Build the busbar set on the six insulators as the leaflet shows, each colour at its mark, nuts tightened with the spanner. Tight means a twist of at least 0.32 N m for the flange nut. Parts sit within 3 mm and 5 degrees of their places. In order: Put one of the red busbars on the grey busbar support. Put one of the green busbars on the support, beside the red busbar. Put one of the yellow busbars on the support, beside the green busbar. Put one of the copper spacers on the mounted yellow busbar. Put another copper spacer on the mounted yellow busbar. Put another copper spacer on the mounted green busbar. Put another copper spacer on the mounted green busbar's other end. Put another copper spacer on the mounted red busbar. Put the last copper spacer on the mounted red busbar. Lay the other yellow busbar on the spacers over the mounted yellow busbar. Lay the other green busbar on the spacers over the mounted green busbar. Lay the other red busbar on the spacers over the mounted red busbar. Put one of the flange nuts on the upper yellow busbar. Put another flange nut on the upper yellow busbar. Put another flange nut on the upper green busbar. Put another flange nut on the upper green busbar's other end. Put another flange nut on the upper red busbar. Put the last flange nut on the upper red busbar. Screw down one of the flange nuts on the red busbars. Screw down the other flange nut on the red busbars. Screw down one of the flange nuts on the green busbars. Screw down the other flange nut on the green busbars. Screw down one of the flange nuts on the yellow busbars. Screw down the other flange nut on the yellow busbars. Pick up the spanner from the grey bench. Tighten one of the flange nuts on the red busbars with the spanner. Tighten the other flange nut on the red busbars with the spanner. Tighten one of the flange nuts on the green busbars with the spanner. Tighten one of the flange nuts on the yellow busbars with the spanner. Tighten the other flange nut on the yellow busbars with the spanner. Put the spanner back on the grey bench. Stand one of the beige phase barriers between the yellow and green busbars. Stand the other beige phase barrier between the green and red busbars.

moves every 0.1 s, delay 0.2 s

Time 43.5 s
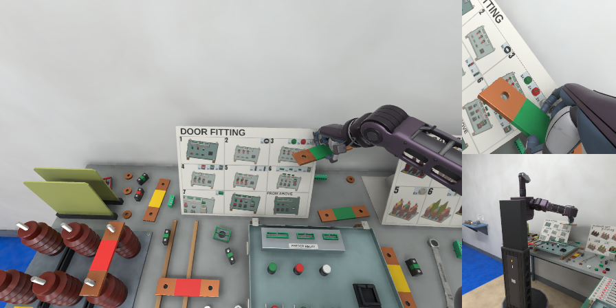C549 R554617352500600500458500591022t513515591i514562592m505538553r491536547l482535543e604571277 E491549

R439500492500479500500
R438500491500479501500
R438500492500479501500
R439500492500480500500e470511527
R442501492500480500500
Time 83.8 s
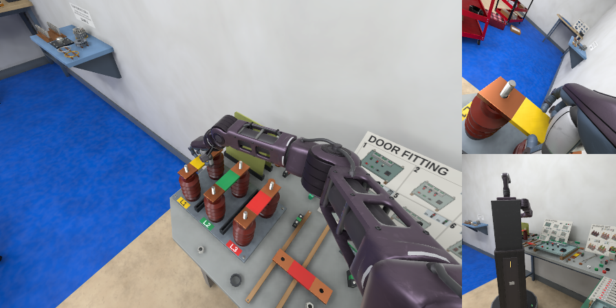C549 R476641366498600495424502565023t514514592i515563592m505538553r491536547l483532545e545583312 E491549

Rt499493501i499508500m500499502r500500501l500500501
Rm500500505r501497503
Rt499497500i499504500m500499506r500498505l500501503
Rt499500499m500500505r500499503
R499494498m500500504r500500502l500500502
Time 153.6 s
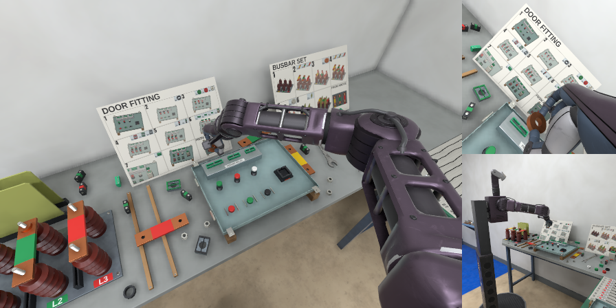C549 R487621362500600500444500583013t514522591i514555592m505538553r492535547l482534543e565566313 E491549

B476530583
B476530583
B477529581
B478528578
B479527574
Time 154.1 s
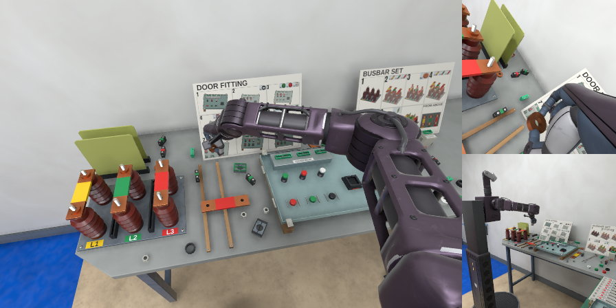C549 R487621362500600500444500583013t514522591i514555592m505538553r492535547l482534543e561566314 E491549

Ri502491496r500501500l500501499 B480525570
B482523563
B485520555
B488517546
B490513537
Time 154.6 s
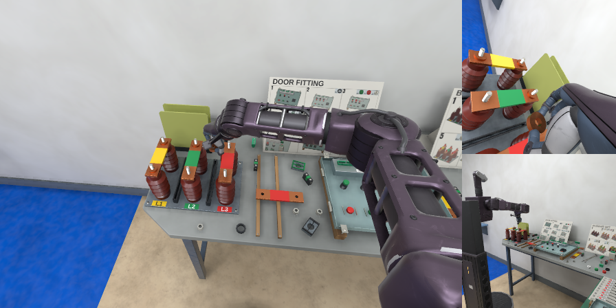C549 R487621362500600500444500583013t514521591i515555592m505538553r492536547l482535542e561566314 E491549

B493510527
B496506516
hold
hold
hold
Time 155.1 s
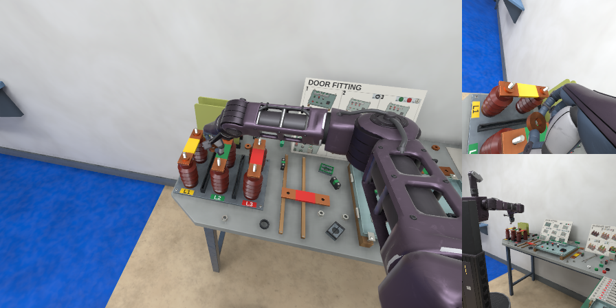C549 R487621362500600500444500583013t514521591i515555592m505538553r492536547l482535542e561566314 E491549

hold
hold
R501509500501500501500
R505520503
R507526504502500502500
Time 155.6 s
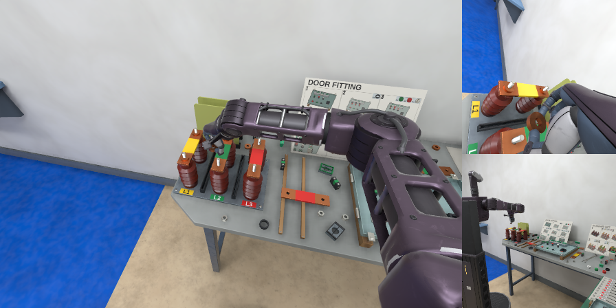C549 R488624362499600500444499583013t514521591i515555592m505538553r492536547l482535542e561567314 E491549

R506524503
R503520501
R501515500
R499508499
R499503499
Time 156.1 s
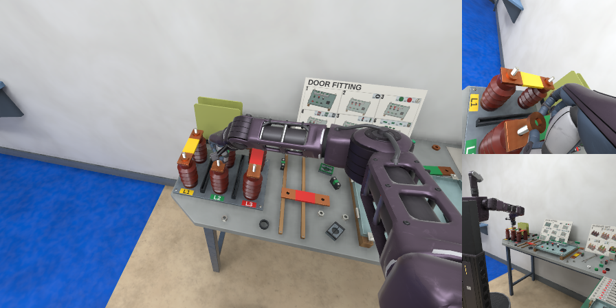C549 R490634364498600502444497583013t514521591i515555592m505538553r492536547l482535542e561573312 E491549

Rt499505499i501491495
hold
hold
hold
hold
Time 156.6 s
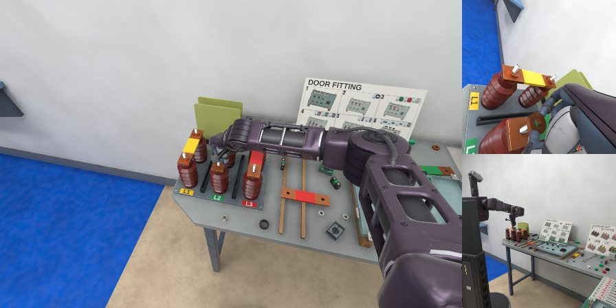C549 R490634364498600502444497583013t514521591i514555591m505538553r492536547l482535542e561574312 E491549

hold
R499498499
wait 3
R500501499
R500503499
R500505499
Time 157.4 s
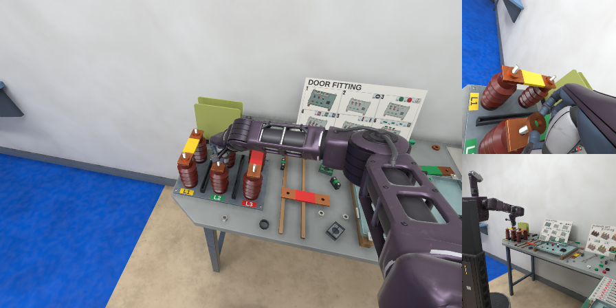C549 R490634364498600502444497583013t513521591i514555591m505538553r492536547l482535542e561574312 E491549

R499506499
R499509499
R499512499
R500514498
R500514499
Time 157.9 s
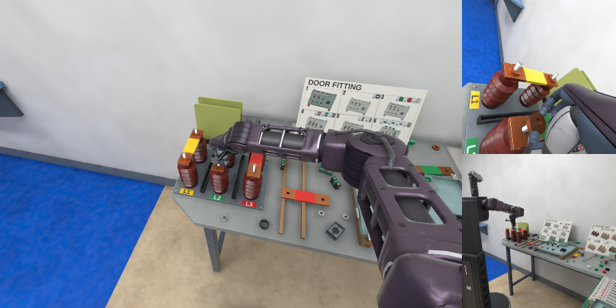C549 R490638364498600502444497583013t513521591i515555591m505538553r492536547l482535542e560576311 E491549

R499509499
hold
hold
Rt500504498i501494497
Rt500501499i500498499
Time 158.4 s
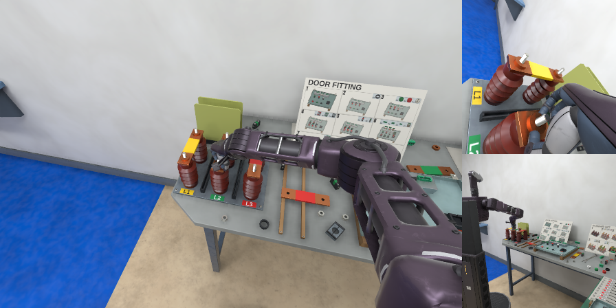C549 R490642364498600502444497583013t513521591i515555591m505538553r492536547l482535542e559578311 E491549

Rt500499500i500501500
Rt500496501i500503500
Rt499494502i499505500
Rt499492501i499509500m500499504r500500501l500499503
Rt499491500i499506500m500500505r500498505
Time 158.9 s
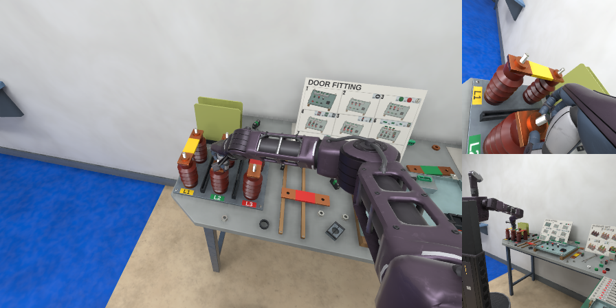C549 R490642364498600502444497583016t513519591i514558591m505538553r492536547l482535542e559578311 E491549

Rt500493499m500500505r500499504l501498505
R500499499t501495499m500500505l500499502
R500490499m500499504r500498503l500500501e503492502
R499478499t501499499m500499503r500498503l500500501e506486503
R499465499t501503500e507479505
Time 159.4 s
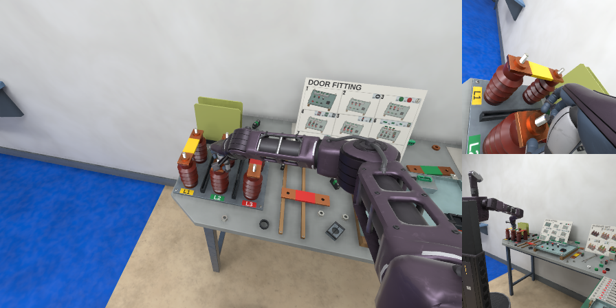C549 R490642364498600502444497583028t513510591i513565592m505537560r492535552l482533547e559577311 E491549

R499458498499500499500t501504500r500500501
R499459499499500498500r500501501l501500502
R499466499t499502500
R499481499499500499500
R499491499l500500501
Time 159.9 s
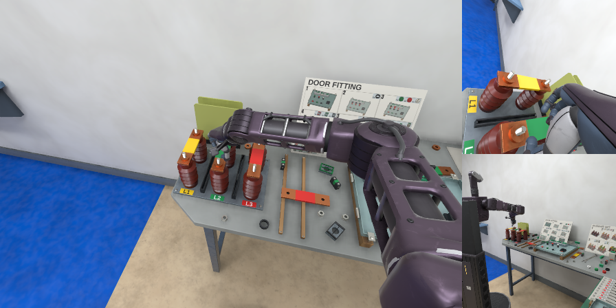C549 R490625364499600501444499583025t514513591i513565592m505536562r492533555l482533549e562567313 E491549

hold
hold
hold
B500498500
B501494501
B503488502
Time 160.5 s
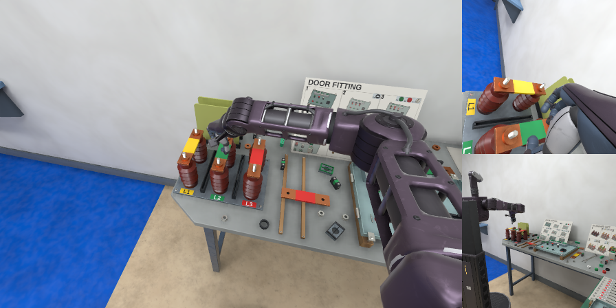C549 R490621364500600500444499583024t513514591i513565592m505536562r492534555l482533550e562566313 E491549

B504481503
B505474504
B506468505
B508462506
B509457507
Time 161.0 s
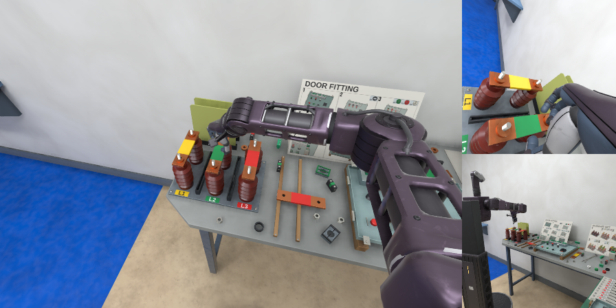C549 R490621364500600500444500583024t513514591i513565592m505536562r492534555l482533550e563566314 E491549

B510452508
B511447509
B512444509
B512440510
B513437511
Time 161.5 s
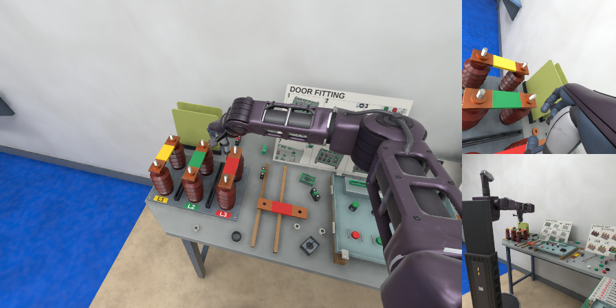C549 R490621364500600500444499583024t513514591i513565592m505536562r492534555l482533550e565566315 E491549

B513435511
B514434510
B514434510
B514434511
B514435511
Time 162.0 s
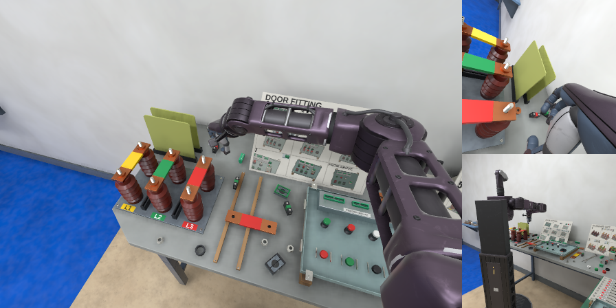C549 R490621364500600500444499583024t513514591i513565592m505536562r492534555l482533550e562566313 E491549

B513436511
B513437510
B512440510
B512443509
B511447509
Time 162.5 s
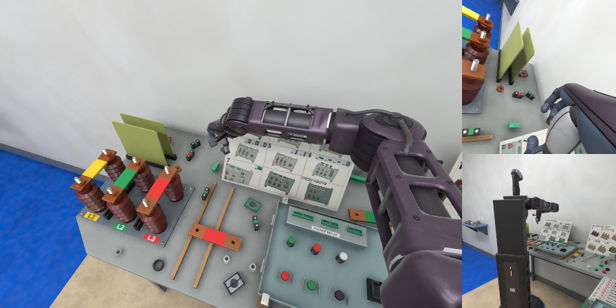C549 R490621364500600500444499583024t513514591i513565592m505536562r492534555l482533550e565566315 E491549

B510451508
B509457507
B508462506
B506469505
B505475504
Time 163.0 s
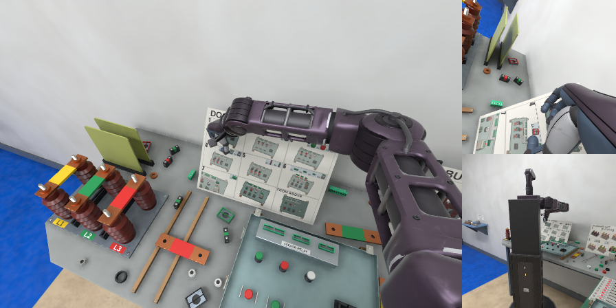C549 R490621364500600500444499583024t513514591i513565592m505536562r492534555l482533550e563566314 E491549

B504481503
B503488502
B501494501
hold
hold
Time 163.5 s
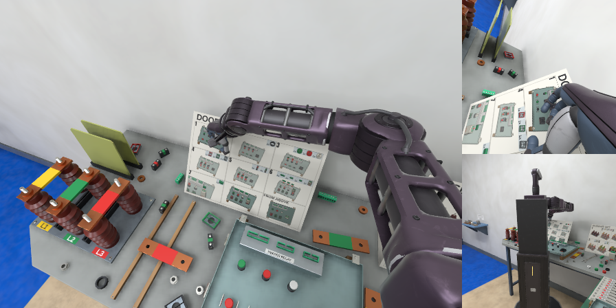C549 R489621364500600500444499583024t513514591i513565592m505536562r492534555l482533550e561566313 E491549

hold
hold
hold
hold
hold
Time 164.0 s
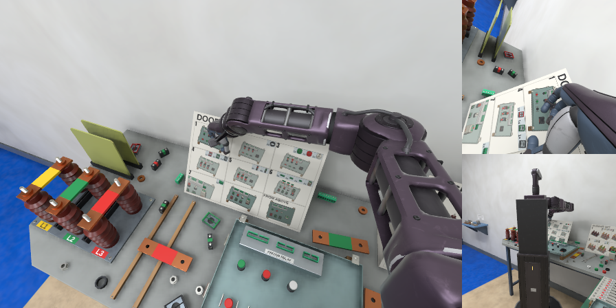C549 R490621364500600500444499583024t513514591i513565592m505536562r492534555l482533550e562566313 E491549

R502486498500501500500
R508474496500503500500
R525474493501508499500
R542485488501513498500
R553492486500517497500
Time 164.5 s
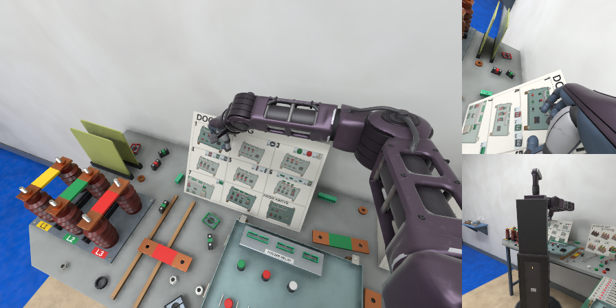C549 R493615363500600500446499584024t513514591i513565592m505536562r492534555l482533550e567563312 E491549

R556495485500518497500e540492479
R556496485500519497500
R555496485500519497500
R555495485500518497500
R556495485500518497500
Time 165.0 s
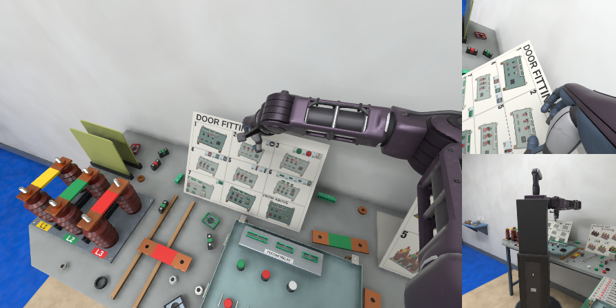C549 R519612357504600501473500596024t513514591i513565592m505536562r492534555l482533550e586560302 E491549

R556495485500518497500
R556496485500519497500
R555496485500518497500
R555495486500518497500
R556495486499518497500
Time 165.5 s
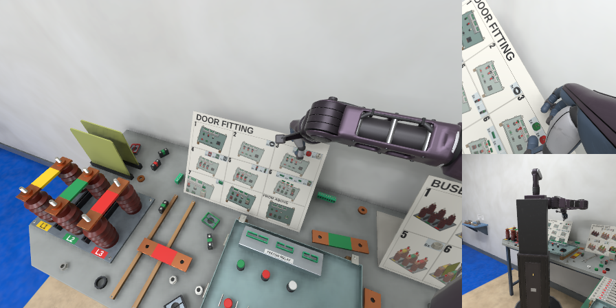C549 R547610350508600500505500600024t513514591i513565592m505536562r492534555l482533550e600558287 E491549

R556495486499518498500
R556496486499519498500
R555495486499518497500
R555495486499518497500
R555496486499518497500
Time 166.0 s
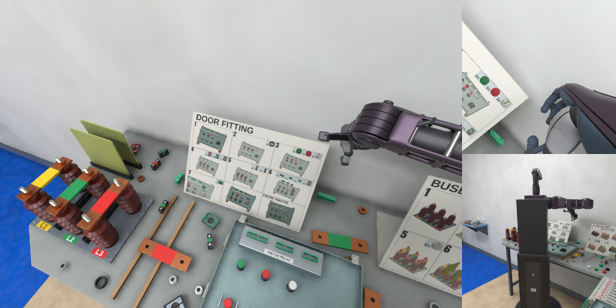C549 R576607344511599496536500593024t513514591i513565592m505536562r492534555l482533550e609555272 E491549

R554497486499518497500
R551501488499517498500
R539513491499513498500
R526527494499509498500
R512533497
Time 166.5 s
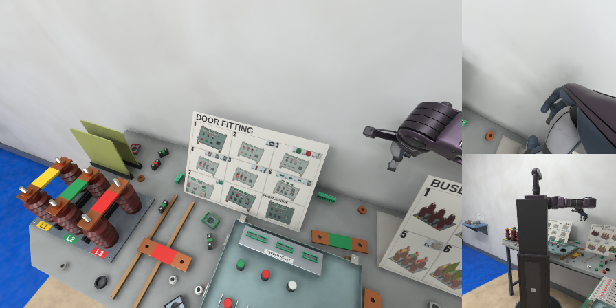C549 R603607337512599490562500579024t513514591i513565592m505536562r492534555l482533550e613553262 E491549

R503532499
R499520500
hold
R499500499
hold
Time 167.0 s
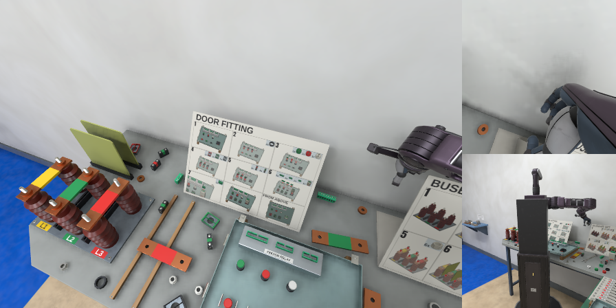C549 R608620336513598489566500575024t513514591i513565592m505536562r492534555l482533550e612555263 E491549

hold
R498513500
R498526500
R499534500
R499535500
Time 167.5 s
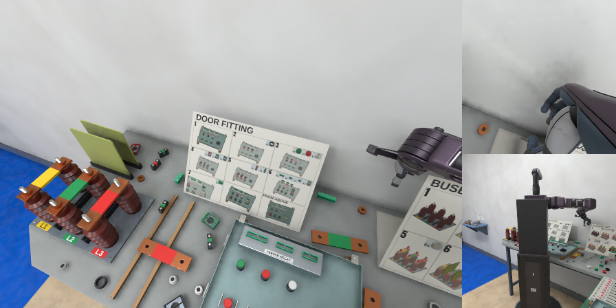C549 R608623336513598489566500575024t513514591i513565592m505536562r492534555l482533550e612557265 E491549

R499536500
R499536499
R499535499
R499535500
R499535500
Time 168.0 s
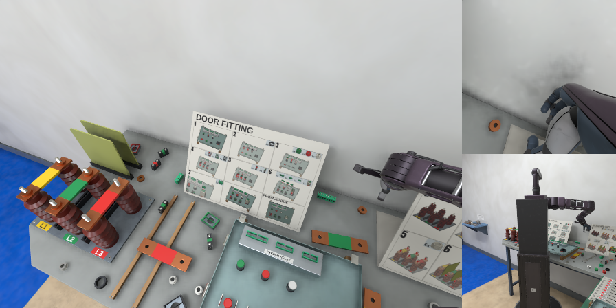C549 R608641336513598489566500575024t513514591i513565592m505536562r492534555l482533550e609563270 E491549

R499535500
R499535499
R499536499
R499533499e488517513
R498528500
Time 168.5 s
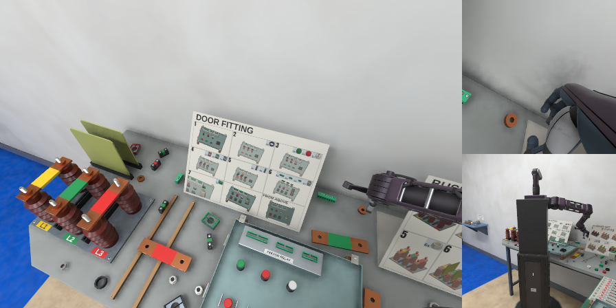C549 R608659336513598488566500576024t513514591i513565592m505536562r492534555l482533550e605572276 E491549

R498516501
hold
R500500499
hold
hold
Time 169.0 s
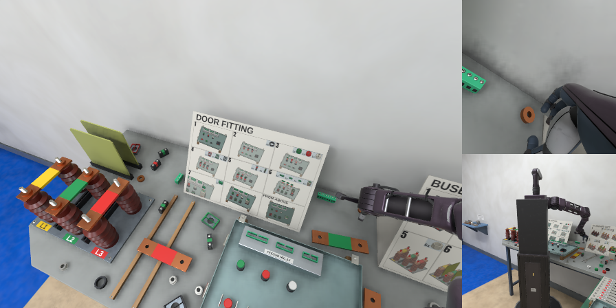C549 R608669336513598489566500576024t513514591i513565592m505536562r492534555l482533550e602576279 E491549

R499509499
R499518499
R499519499
R499514500
R498509498
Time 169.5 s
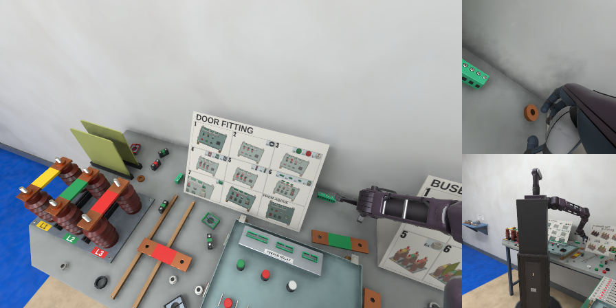C549 R608674336513598489566500575024t513514591i513565592m505536562r492534555l482533550e599580280 E491549

R496506497
R494503495
R491502493
R490501492
R489501492
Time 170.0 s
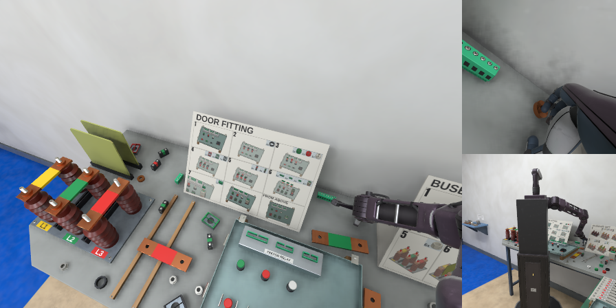C549 R607677335513598489566499575024t513514591i513565591m505536562r492534555l482533550e598582280 E491549

R489501492
R489501492500500501500
R491498493i500498501
R494495495
R500492500
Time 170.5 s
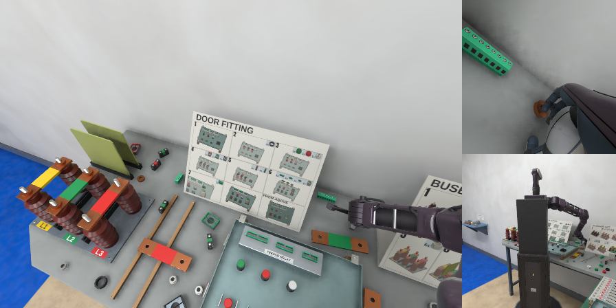C549 R602677332513599489566499575024t513514591i513566591m505536562r492534555l482533550e599581279 E491549

R505491506i500500499
R509493511i500501500
R511495513i500501500
R508497509
hold
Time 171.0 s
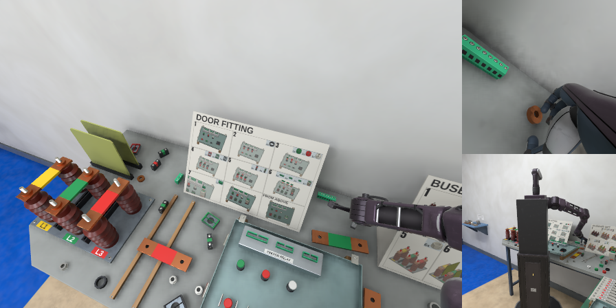C549 R604674334513599489566500575024t513514591i513564592m505536562r492534555l482533550e600579279 E491549

R499499500
hold
hold
R500505500
R501510500500501499500
R501512500
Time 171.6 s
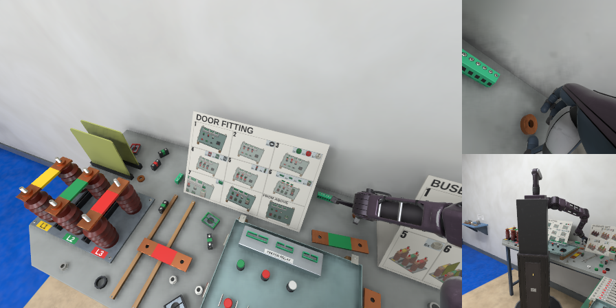C549 R606674335513599489566500575024t513514591i513565592m505536562r492534555l482533550e599580280 E491549

R500510500
R499506500
hold
hold
hold
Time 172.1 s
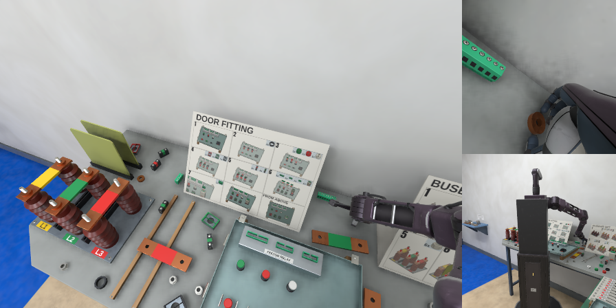C549 R606679336513598489566500575024t513514591i513565592m505536562r492534555l482533550e597583281 E491549

Rt501505500i501495500
hold
Ri501495500
Ri500495500
Ri500495500
Rt500502500i500495500
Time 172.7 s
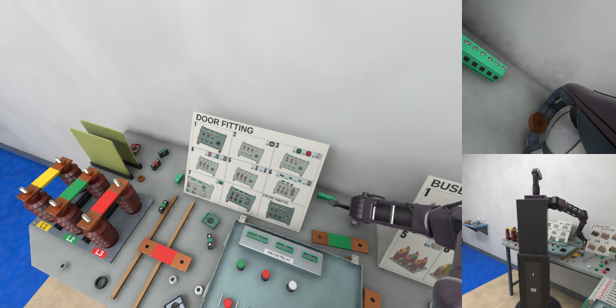C549 R606679336513598489566500575016t514519591i514559591m505536562r492534555l482533550e597583281 E491549

Rt500503500i500495500
Rt500501499i500499499
Rt500503498i500497498m500500499r500500499l500500499
Rt501506498i501494497m500500497r500500497l500500498
Rl501500498
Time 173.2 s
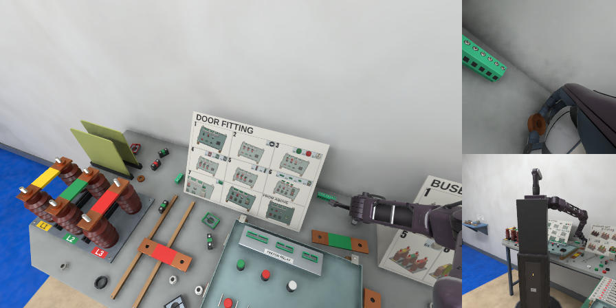C549 R606679336513598489566500575014t514520591i514555592m505536562r492534555l482533550e597583281 E491549

Rt500506498i501492497m500500497r500500498l501500498
R499497499m500500497r500500498l501500498
R499494499t500506498r500500498l500500498
R500490500m500500497r500500498l500500498e504491501
R500489500
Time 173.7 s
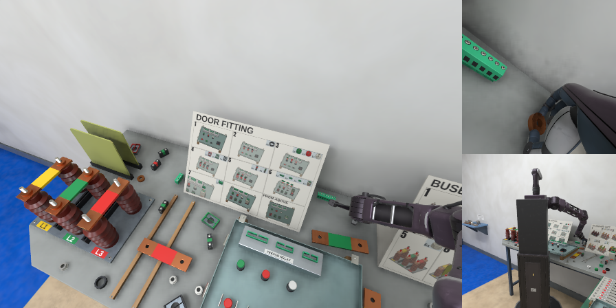C549 R606678335513598489566500575012t514521591i514555591m505536557r492534551l483533547e598583281 E491549

R500485500m500500498r500500498l500500498
R498479499
R499468499m500501498l500501499
R499457499r499501499l500501499
R499449500
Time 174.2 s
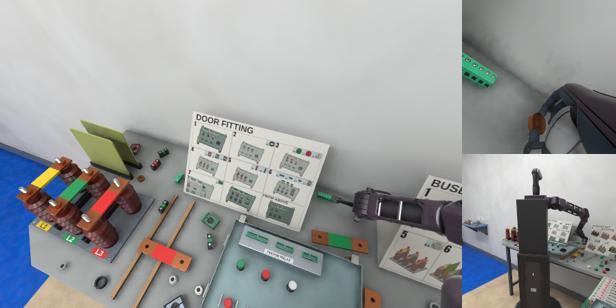C549 R606670335513598489566499575012t514521591i514555592m506537554r492533549l482533544e602576279 E491549

R499445500
R499444500
R499445499r500501499l500501499
R499446499
R499446500
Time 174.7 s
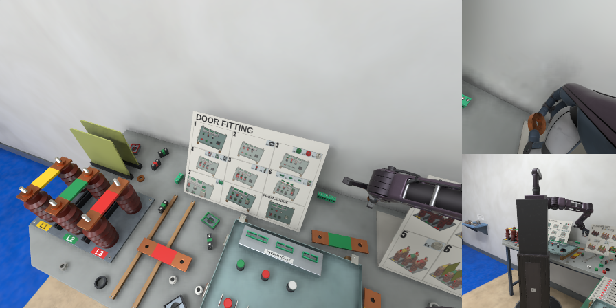C549 R606645336513599489566499575013t514521591i514555592m505537553r491534548l482534543e609562270 E491549

R499452500
R499460500
R499474499
R499487500
hold
